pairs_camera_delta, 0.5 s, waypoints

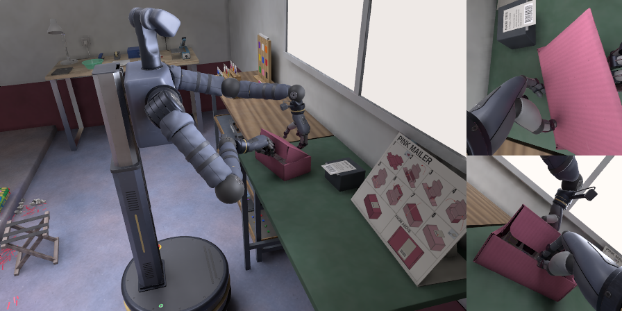R 153 -12 1560, 58 55 60, 68 -73 1, 0, tips 13 43 124, 22 50 125, 4 52 124, -12 48 121, -27 49 109. L 263 -63 1626, -34 65 67, -68 -67 31, 60, tips 15 -10 124, 23 -85 125, 6 -84 125, -9 -40 66, -22 -39 60. Base. Camera 1601, -6 -88 -47

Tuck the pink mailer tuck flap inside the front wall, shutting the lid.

R: position x=+1 y=+2 z=+2 rotation rx=+0.0 ry=-0.1 rz=+0.1 thumb thumb_x=+3 thumb_y=+8 thumb_z=-2 index index_x=-1 index_y=-3 index_z=-1 middle middle_x=+0 middle_y=+0 middle_z=+0 ring ring_x=+0 ring_y=+3 ring_z=+0 little little_x=+0 little_y=+4 little_z=+0 | L: position x=-6 y=+9 z=-3 rotation rx=-2.2 ry=-14.3 rz=-9.3 thumb thumb_x=-1 thumb_y=+1 thumb_z=+0 index index_x=+2 index_y=+1 index_z=+0 middle middle_x=+0 middle_y=+1 middle_z=+0 ring ring_x=+0 ring_y=+0 ring_z=+0 little little_x=+0 little_y=+0 little_z=+0 | base forward=+0 left=+0 turn_left=+0.0
